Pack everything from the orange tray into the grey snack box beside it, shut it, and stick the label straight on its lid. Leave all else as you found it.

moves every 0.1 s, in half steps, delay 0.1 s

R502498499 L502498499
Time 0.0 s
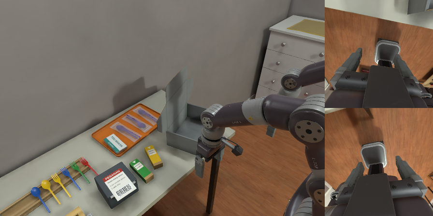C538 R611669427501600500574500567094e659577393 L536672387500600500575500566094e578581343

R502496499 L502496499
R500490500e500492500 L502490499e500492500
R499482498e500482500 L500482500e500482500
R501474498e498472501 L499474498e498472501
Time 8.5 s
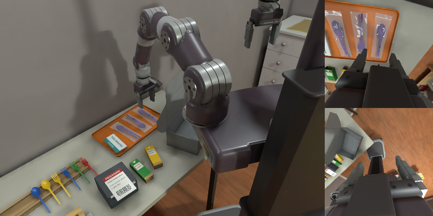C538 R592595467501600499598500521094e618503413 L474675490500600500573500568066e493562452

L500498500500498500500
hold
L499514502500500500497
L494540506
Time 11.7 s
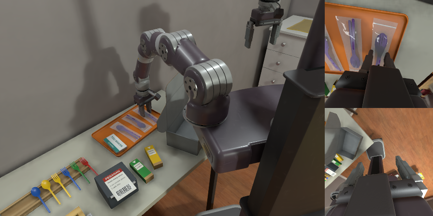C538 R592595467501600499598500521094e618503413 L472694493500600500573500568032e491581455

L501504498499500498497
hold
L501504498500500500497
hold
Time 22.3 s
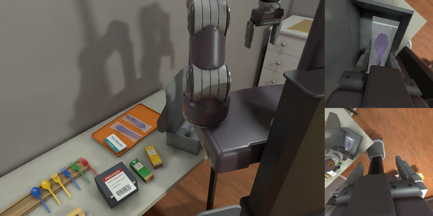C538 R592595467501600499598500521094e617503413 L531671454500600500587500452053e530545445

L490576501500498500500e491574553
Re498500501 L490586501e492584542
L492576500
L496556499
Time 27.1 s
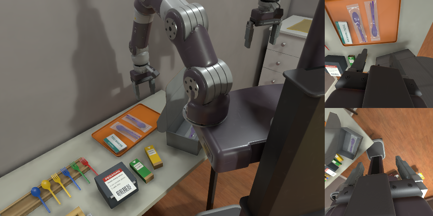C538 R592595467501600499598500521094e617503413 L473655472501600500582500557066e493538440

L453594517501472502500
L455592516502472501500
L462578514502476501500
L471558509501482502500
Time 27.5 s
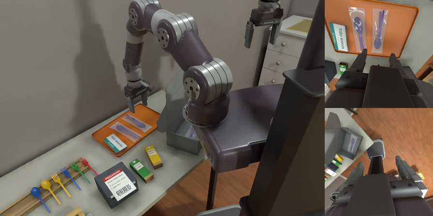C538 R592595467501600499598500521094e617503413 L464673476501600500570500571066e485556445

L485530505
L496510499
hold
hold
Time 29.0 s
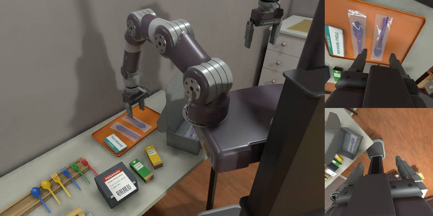C538 R592595467501600499598500521094e617503413 L462682477500600500567500574066e483565447

L492564507
L495558506
L500550500
L501534498
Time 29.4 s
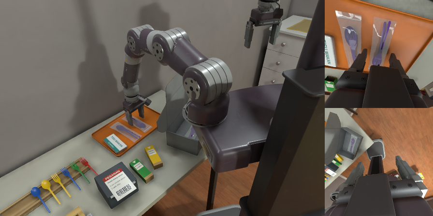C538 R592595467501600499598500521094e617503413 L460694478500600499567500575066e482575448

L501514498
hold
hold
L502498499500500500497
hold
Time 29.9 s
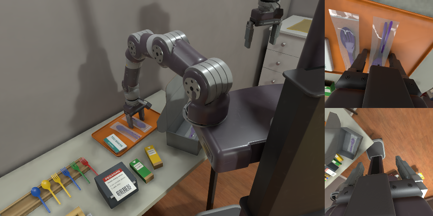C538 R592595467501600499598500521094e617503413 L460697478500600500567500575066e482580449

L502498499500500500497
hold
L501498498500500500497
hold
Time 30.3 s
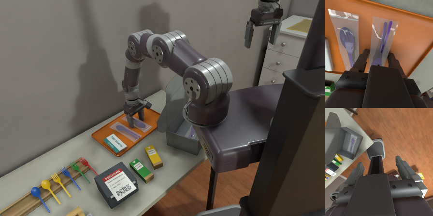C538 R592595467501600499598500521094e617503413 L460697478500600500567500575060e482580449

L501498498501500502497
hold
L502498499500500500497
hold
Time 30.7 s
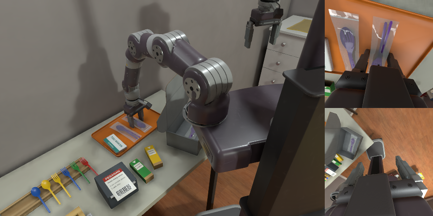C538 R592595467501600499598500521094e617503413 L460697478500600500567500575054e482580449

hold
hold
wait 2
L501470498
L503440497
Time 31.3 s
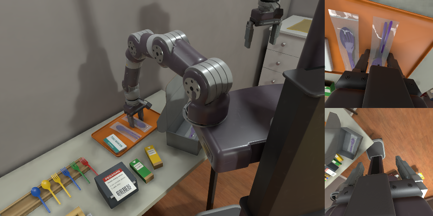C538 R592595467501600499598500521094e617503413 L460695478500600500567500575053e482578449

L510412497500508500500
L519400492500518500500
L530396489500528500500
L538400486499534498500
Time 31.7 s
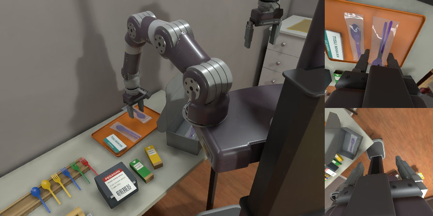C538 R592595467501600499598499521094e617503413 L462678477499600500573500569053e484564447

L540402486499538498500
L540404486499538498500
L539404484498538499500
L540402486498538501500
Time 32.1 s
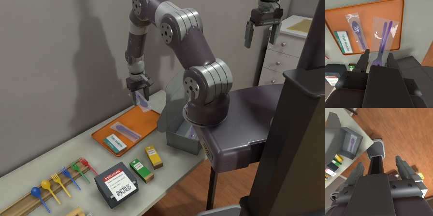C538 R592595467501600499598499521094e617503413 L470658475500600501588500547053e491544442

L540402486500538500500
L540402486499538498500
L539404484498538499500
L541406483498538499500
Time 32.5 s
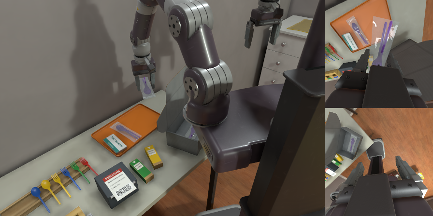C538 R592595467501600499598500521094e617503413 L479635471499600500598500517053e502525431

L547408483499538498500
L552414480499538498500
L565426474499538498500
L577438466499538498500
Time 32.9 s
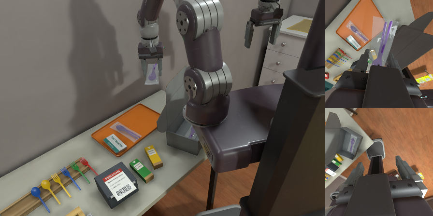C538 R592595467501600499598500521094e617503413 L490617467500600501599500490053e512513420

L590456460500536500500
L596474458498532501500
L600490457498528499500
L600506457499526496500
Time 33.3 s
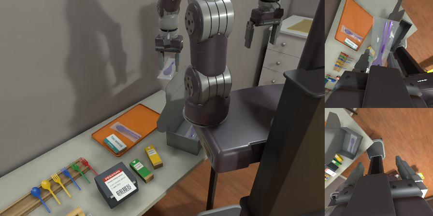C538 R592595467501600499598500521094e617503413 L510611459499600500594501467053e523507409

L593530461499522498500
L582552467499520498500
L564574476499514498500
Re500502500 L544592487499508498500e513528578
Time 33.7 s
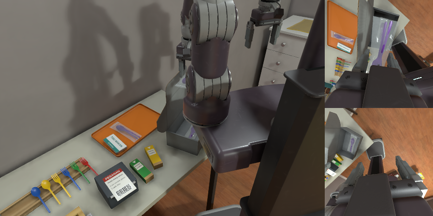C538 R592595467501600499598500521094e617503413 L526619452499600500589501455053e527508407

L526602496
L515604502
L511606503
L511606501
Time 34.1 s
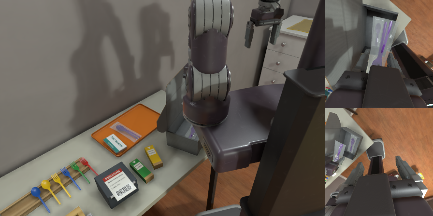C538 R592595467501600499598500521094e617503413 L531644452500600499588500453053e530520431

L509606501
L503602503
L497584505
L493562504
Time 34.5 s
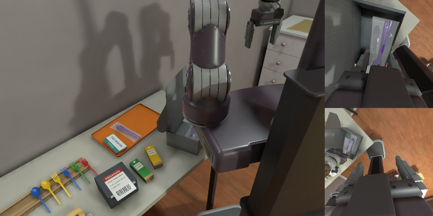C538 R592595467501600499598500521094e617503413 L532665453500600499588500453053e531538446

Re500502500 L494534502e494534529
hold
L499500498
hold
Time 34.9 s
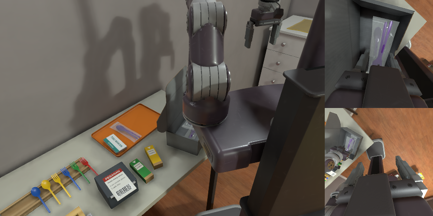C538 R592595467501600499598500521094e618503413 L531670453500600500588500453053e530543450

L500504500
L496524501
L492546502
L490564503
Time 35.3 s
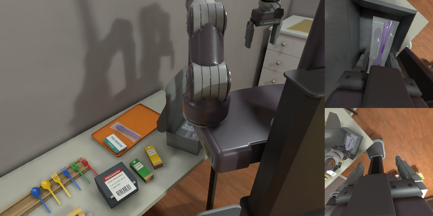C538 R592595467501600499598500521094e618503413 L530674454500600500588500453053e530545451

L490572503
L492562502
L496546501
L498538499
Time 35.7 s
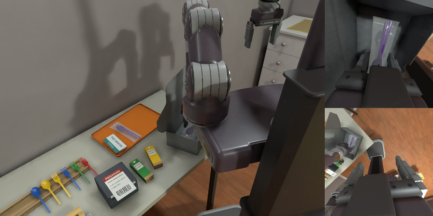C538 R592595467501600499598500521094e618503413 L529689455500600500588500453053e528561457

L498532499500500500513
L498518499
L500506500
hold
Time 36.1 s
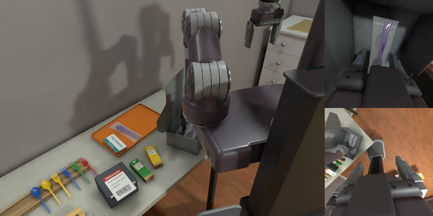C538 R592595467501600499598500521094e618503413 L528693455500600499588499453066e528566458

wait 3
L499498498
hold
hold
L501470496
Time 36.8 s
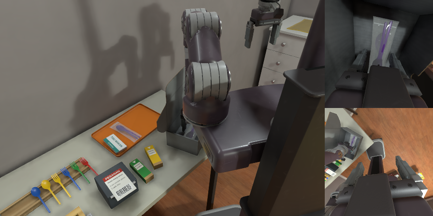C538 R592595467501600499598500521094e617503413 L528693455500600500588500453066e528566458

L503440495
L506414494
L508398493
L508392491
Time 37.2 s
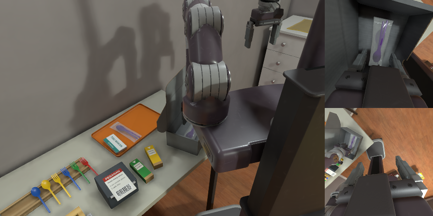C538 R592595467501600499598500521094e618503413 L529677454500600500588500453066e529550453

L505392490500496500500
L501392489500488500500e501398427
L495392485498482501500e495406416
L492392481498478501500
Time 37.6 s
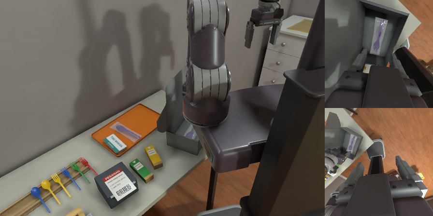C538 R592595467501600499598500521094e618504413 L529654453500600501591500459066e529528438

L490392482498476499500
L490392482498476499500
L488392483498476501500
L481396485498474501500
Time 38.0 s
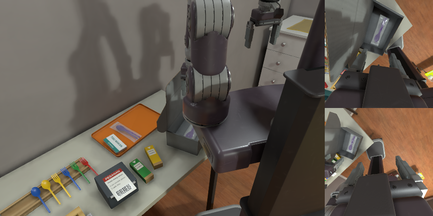C538 R592595467501600499598500521094e617503413 L527631449500600501597500476066e528512416

L467402489498470501500
L443418499498468501500
L421438508498468501500
L405464519498470501500
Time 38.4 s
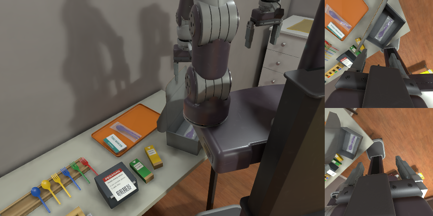C538 R592595467500600499598500521094e618503413 L516613449500600501600500498066e525506402

L398490523498472501500
L396514523498474501500
L398530523499472502500
L408548520499472502500
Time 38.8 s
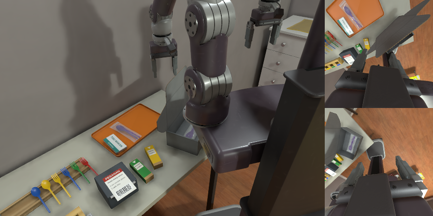C538 R592595467500600499598500521094e618503413 L494615454501600500598499518066e516509410

L417564515501470502500
L428578512501470504500
L438588509501472504500
L444592507501472502500
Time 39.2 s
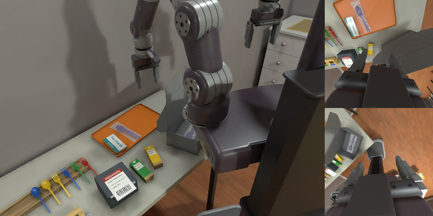C538 R592595467500600499598500521094e618503413 L480629457501600500593499536066e506515419

L444592507501472502500
L444590507501472502500
L444592507501472502500
L444592507501472502500
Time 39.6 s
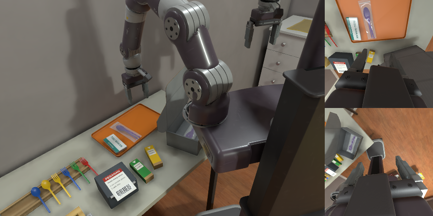C538 R592595467500600499598500521094e618503413 L466651459501600499583499556066e489534432

L443592505501472504500
L445590506501472504500
L447588506501474502500
L456574505501478502500
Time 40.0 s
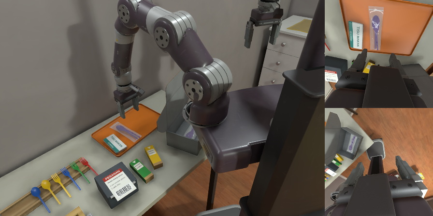C538 R592595467501600499598500521094e618503413 L456668461501600499572500570066e481547436

L468556504502482501500
L484530501
L496508499501496502500
hold
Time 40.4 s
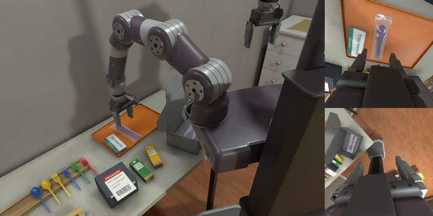C538 R592595467501600499598500521094e618503413 L449678462501600500564500577066e474560437

hold
hold
hold
L496528501
L491556505
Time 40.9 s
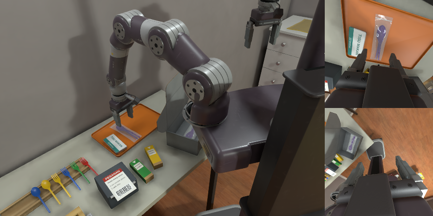C538 R592595467501600499598500521094e618503413 L449678462500600500564500577066e474562438

L489568505
L491562505
L496554501
L499544498
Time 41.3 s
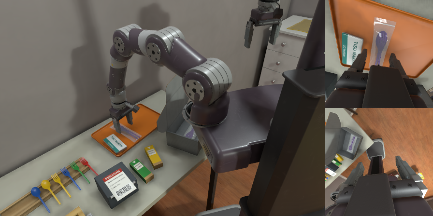C538 R592595467501600499598500521094e618503413 L447693463501600499564500577066e472576439

L501524498
hold
hold
L502500499500500500497
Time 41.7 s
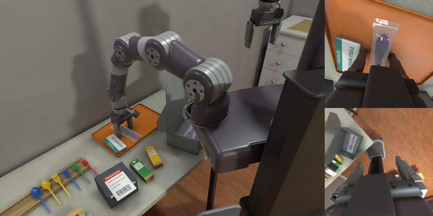C538 R592595467501600499598500521094e618503413 L447697463500600500564500577066e472579439

hold
L502502499500500500497
hold
L502502499500500500497
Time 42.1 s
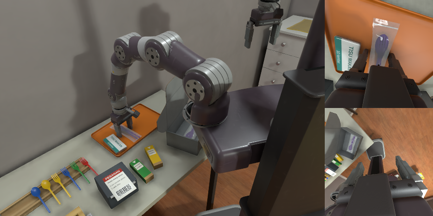C538 R592595467501600499598500521094e618503413 L447697463500600500564500577061e472579439

hold
L503502497500500500497
hold
L503500497500500500497
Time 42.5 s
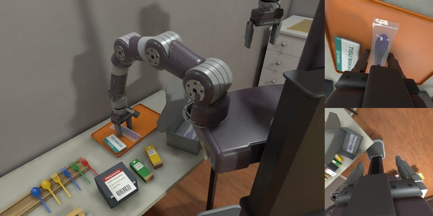C538 R592595467501600499598500521094e618503413 L447697463500600500564500577056e472579439

hold
L502500499500500500497
hold
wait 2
L501472498
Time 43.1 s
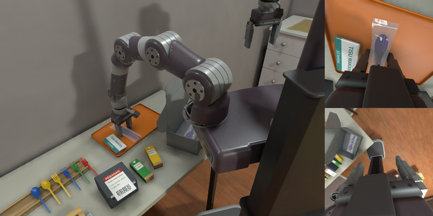C538 R592595467501600499598500521094e618503413 L447697463500600500564500577053e472579439

L503442497500502500500
L513414494500508500500
L526400490499516498500
L540398486499528498500
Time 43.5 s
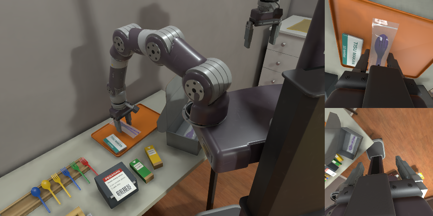C538 R591595467501600499598499521094e618503413 L448687463499600500566500575053e473568438

L549402481500534500500
L552404480500538500500
L552404480498538499500
Re500502500 L554406479498538499500e545410478
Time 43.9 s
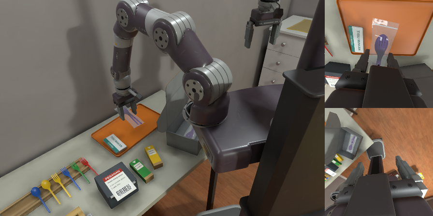C538 R592595467501600499598499521094e618503413 L457666459499600501581500558053e480547435

L554406477499538498500
L554404477499540498500
L554404477499538498500
L554404479499538498500
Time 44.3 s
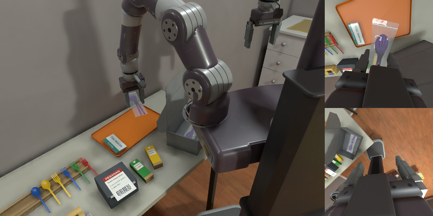C538 R592595467501600499598499521094e618504413 L469644455499600501595500530053e494524425

L554406479498538499500
L556410479498538499500
L558414478499538498500
L568424477499540498500
